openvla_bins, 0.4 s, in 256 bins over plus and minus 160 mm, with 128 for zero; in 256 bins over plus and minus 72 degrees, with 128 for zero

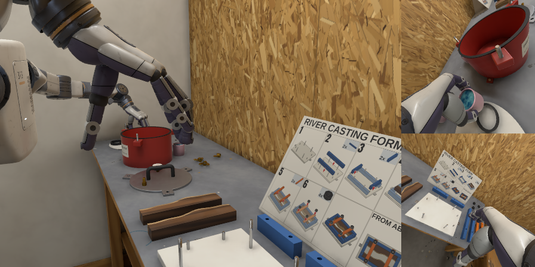R -82 4 417, 2 97 24, 95 -9 28, 96, tips 15 -12 123, 21 106 124, 4 106 125, -13 107 122, -28 104 102. L -300 1 1587, 2 97 24, -93 -7 35, 46, tips 16 -16 124, 24 -77 125, 6 -77 125, -10 -42 56, -22 -42 51. Camera 450, -2 -97 -24

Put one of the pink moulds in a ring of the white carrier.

128 128 128 128 128 128 255 128 128 128 128 128 128 128 128 128 128 128 128 128 128 128 107 131 135 128 128 128 82 128 128 128 128 128 128 128 128 128 128 128 128 128 128 128
